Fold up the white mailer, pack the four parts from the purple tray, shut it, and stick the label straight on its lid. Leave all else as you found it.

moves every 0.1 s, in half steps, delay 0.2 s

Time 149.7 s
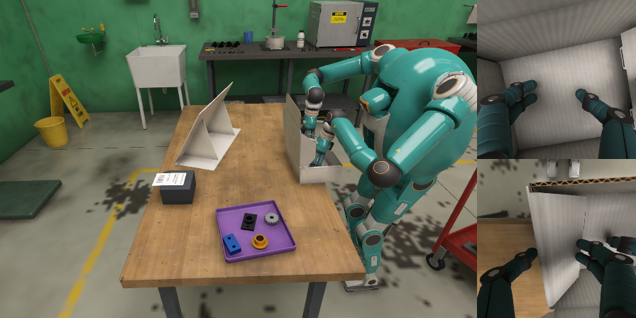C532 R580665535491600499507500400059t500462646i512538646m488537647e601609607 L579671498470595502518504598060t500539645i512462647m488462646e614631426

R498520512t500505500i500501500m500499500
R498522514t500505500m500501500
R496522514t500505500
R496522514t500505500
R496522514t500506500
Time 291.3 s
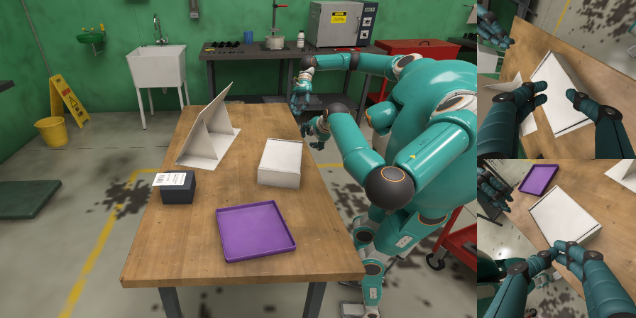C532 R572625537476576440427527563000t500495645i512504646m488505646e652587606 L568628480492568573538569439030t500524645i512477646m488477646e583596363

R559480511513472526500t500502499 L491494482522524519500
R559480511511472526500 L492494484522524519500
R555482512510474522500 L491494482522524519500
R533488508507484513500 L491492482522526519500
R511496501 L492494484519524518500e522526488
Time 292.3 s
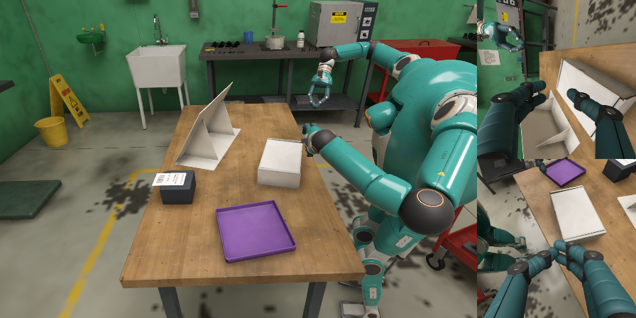C532 R589619540473577442409500542000t500495645i512504647m488504646e670576610 L565624472505544590499590456031t500525645i512476646m488476647e594601353

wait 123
B499501499
B498503498
B496506496
B495508494
L501500498502500499500 B493511491
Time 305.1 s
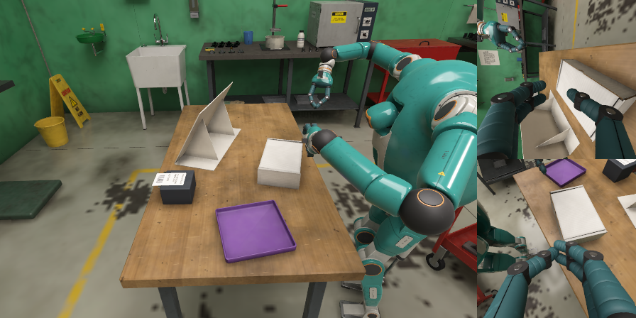C532 R590619539473577442410500543000t500495645i512504647m488504646e671576608 L565624472506544589499590455031t500525645i512476646m488476647e594601352

B491513489
L500500500 B489516488
B488518486
B486521484
B485523482
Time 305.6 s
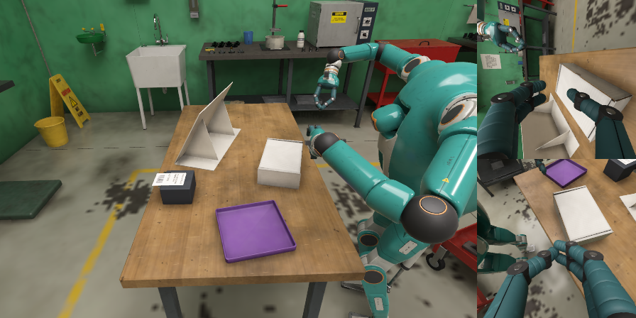C532 R596619534470577443412500547000t500495645i512504647m488504646e680576599 L569624467509544589498590456031t500525645i512476646m488476647e592602346

B484525481
B483527479
R500500500 B481529478
B480530476
B479532475
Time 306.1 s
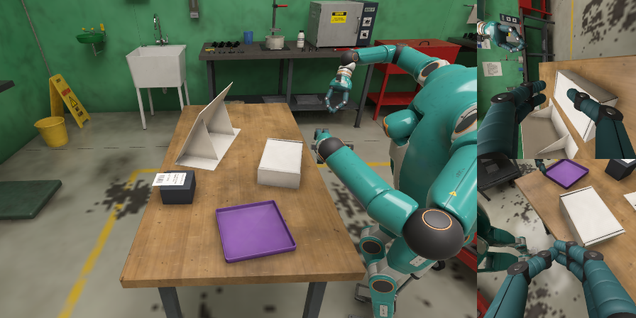C532 R606619523466577446415500553000t500495645i512504647m488504646e694576582 L573624459516544588494590457031t500525645i512476646m488476647e588602336

B478534474
B477536473
B476537471
B476538470
B475539470
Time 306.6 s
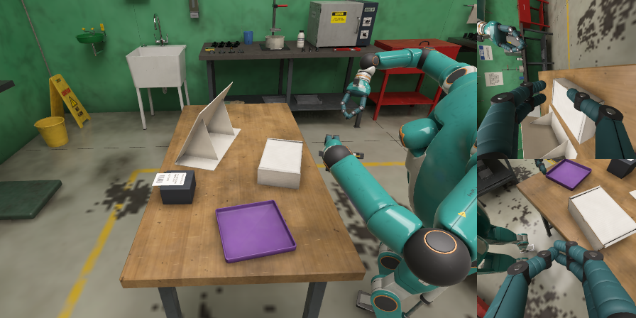C532 R618619507461577449421500561000t500495645i512504647m488504646e712576557 L579624447525544586490590457031t500525645i512476646m488476647e582602324

B475539470
B474540469
B474541469
B474541468
B474541468
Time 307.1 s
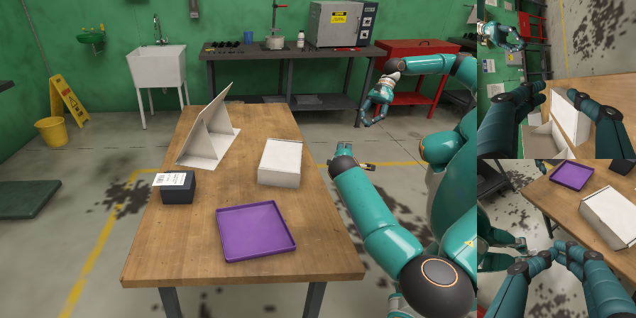C532 R630619488455577454429500570000t500495645i512504647m488504646e729576527 L584624432535544583485590459031t500525645i512476646m488476647e572602310

B474541468
B474541469
B474540469
B474540469
L500500500 B475539469
